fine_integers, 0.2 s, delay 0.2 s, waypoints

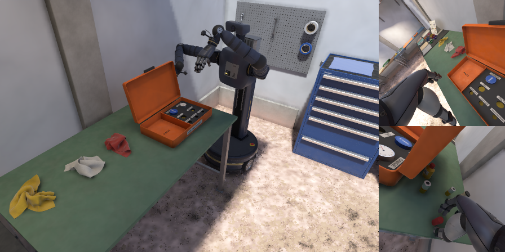R 480 -320 840, 0 0 -100, 100 -6 0, 36, tips 15 21 125, 24 72 125, 6 72 126, -10 40 66, -21 39 60. L 597 129 1217, 0 0 -100, -100 0 0, 96, tips 15 12 123, 21 -106 124, 4 -106 125, -13 -107 122, -28 -104 102. Base. Camera 1666 1096 1803, -57 -58 -58, -71 70 1
47999,-31999,83959,-22884,-21475,-9,3638,1505,2101,12480,2378,7239,12536,588,7240,12579,-990,4027,6647,-2129,3893,6013,59742,12868,121710,22223,-22192,-9,9600,1509,1200,12309,2107,-10565,12424,399,-10619,12530,-1253,-10690,12154,-2812,-10438,10222,0,0,0

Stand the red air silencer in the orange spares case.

47985,-32001,84003,-23045,-21370,3,2044,1513,3039,12383,2379,6528,12538,587,6380,12486,-983,4005,6541,-2068,3940,5985,59716,12870,121700,22222,-22193,-8,9600,1509,1200,12309,2108,-10565,12424,399,-10619,12530,-1253,-10690,12154,-2812,-10438,10222,20,-1,-5
